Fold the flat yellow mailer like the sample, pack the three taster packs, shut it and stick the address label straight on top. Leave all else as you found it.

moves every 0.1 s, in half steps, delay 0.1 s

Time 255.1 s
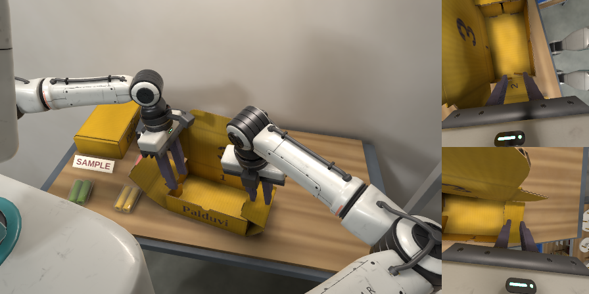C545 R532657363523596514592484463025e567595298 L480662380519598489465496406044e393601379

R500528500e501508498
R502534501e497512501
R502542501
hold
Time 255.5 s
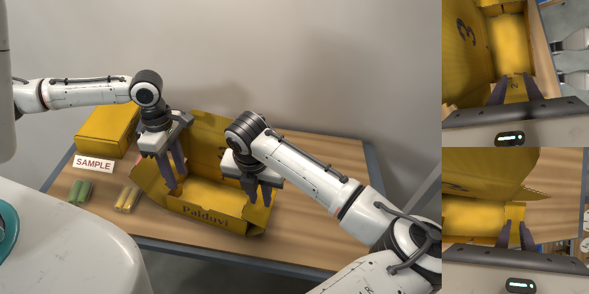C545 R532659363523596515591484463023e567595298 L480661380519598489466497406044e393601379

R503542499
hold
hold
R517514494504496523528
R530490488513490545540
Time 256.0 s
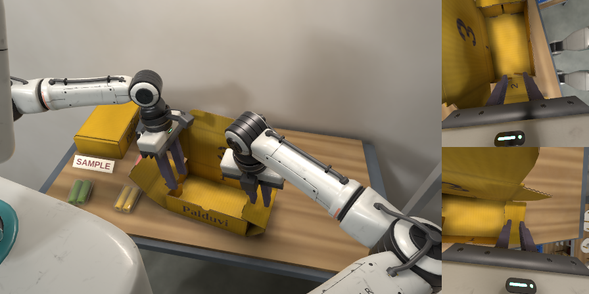C545 R532659363523596515592484463023e567595298 L480661380520598489466497406044e393601379

R533492487518486554540
R518504496521486557540
R509514503523488558540
R499514508523488553510
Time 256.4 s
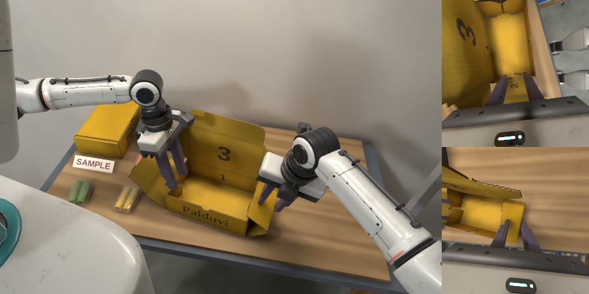C545 R537658361482595526593525472045e576598273 L480661380519598489465496406044e393601379

R482506513516492538500
R466498517508496520485
R453494519502498505500
R451496518498500495496e498496529
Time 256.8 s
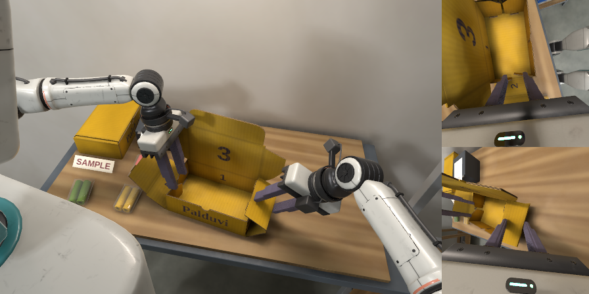C545 R534659363454582535582554482048e577602265 L480661380519598489465496406044e393601379

R461510513491504479500
R478520507486508463500
R488526504484510458500
R493530502484510458497
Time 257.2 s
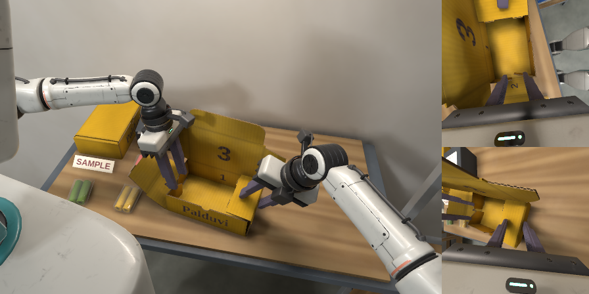C545 R526661365468589532589540477044e575600274 L480661380519598489465496406044e393600379

R498532499483510455500
R503534499481510453500
R507530498483510455497
R512524496484508462490e464494568
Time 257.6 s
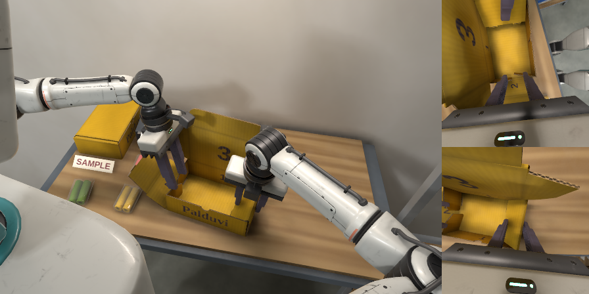C545 R525667365504598521594504467041e569600292 L480661380519598489466496406045e393600379

R514516497488506474500
R511512498493504485493
R511510498496502492500
R507510498499500497490
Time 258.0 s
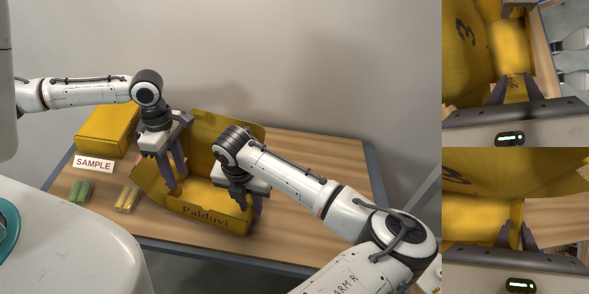C545 R528669364526596512591480463027e563599303 L480661380519598489465496406045e393600379

R510508497500500500490
R507510498499500502490
R507510498500502500491
R504510500498502499492
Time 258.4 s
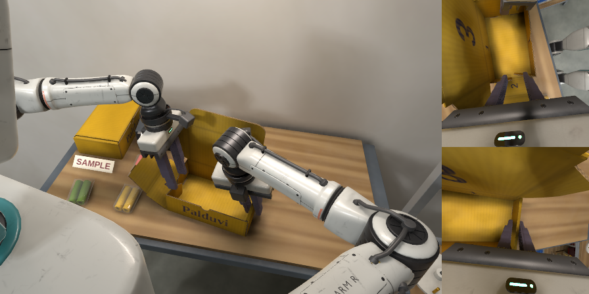C545 R529670363526596513591480463017e564599302 L480661380519598489466496406045e393601379

R504510500499502497492
R506510500497502497492
R507514498495502490500
R511518498492504482500
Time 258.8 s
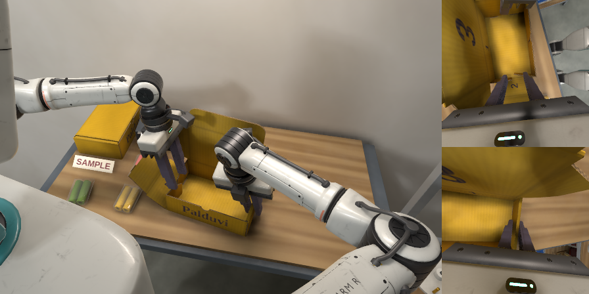C545 R529670363525596513591481463016e564599301 L480661380519598489465496406045e393601379

R514524497491506478500
R517526496489508477491
R517530494489508477490
R519532494489506479490
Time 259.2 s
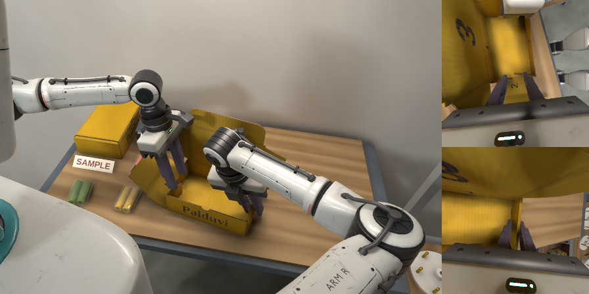C545 R530670363537593509587469462022e559599308 L480661380519598490466497406045e393601379

R517532494491504484490
R517532496495504490490
R517532496496504494490
R515532495496504494490
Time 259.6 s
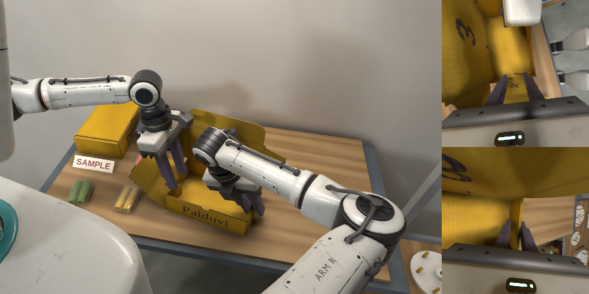C545 R530670363543590506585463462025e557599310 L480661380520598490466497406045e393601379

hold
hold
R511522498
R508514501496502494521
R507512503
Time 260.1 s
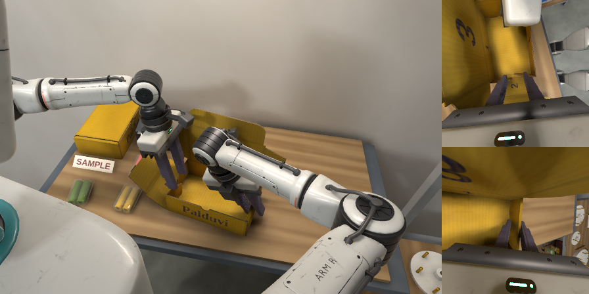C545 R530671363543590506584463461035e557599310 L480661380519598489465497406045e393601379

hold
hold
hold
hold
R497498501505498510481 L496516500499500502505
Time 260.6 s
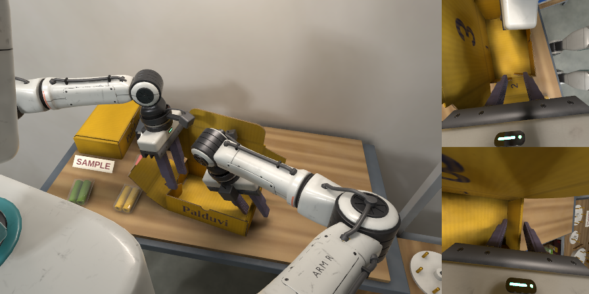C545 R531671363545589504583460461046e556600311 L480661380519598489465496406045e393601379

R493498502507496522500 L496512500
R491498501508496524500
R491498501509494522500e528492464 L497512501
R496498500505496515500e521492474
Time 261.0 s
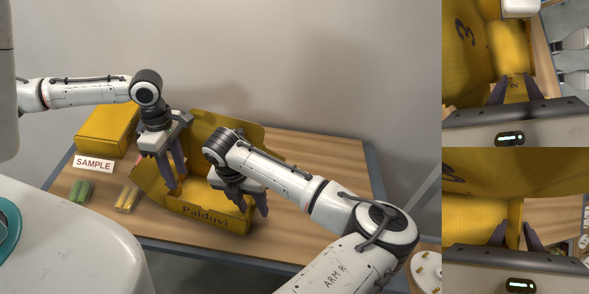C545 R529671364533594509588473462046e561600306 L480661380519598489465496406048e392600379

hold
hold
hold
hold
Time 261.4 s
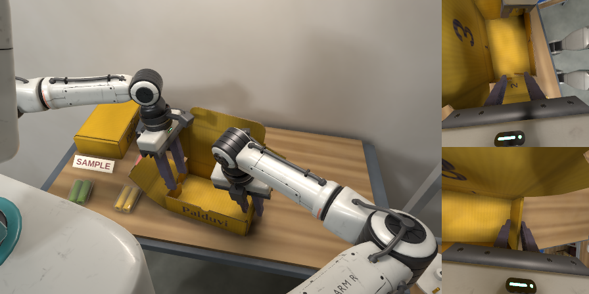C545 R529670364526596512591480463028e564599302 L480661380519598489465496406049e392600379

hold
hold
hold
R502504501
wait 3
L497512501499500502504
R502502501500500500473 L499512504
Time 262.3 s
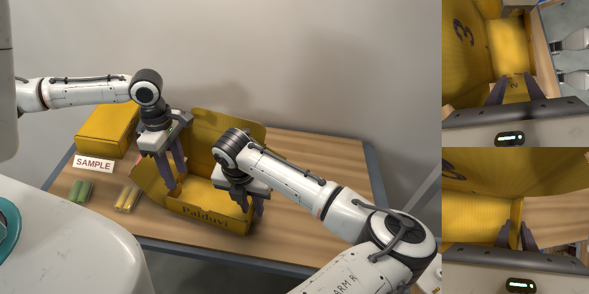C545 R529670363526596512591480463028e564599302 L480661380519598489465496406049e392600379

R504502500
R507504498
hold
hold
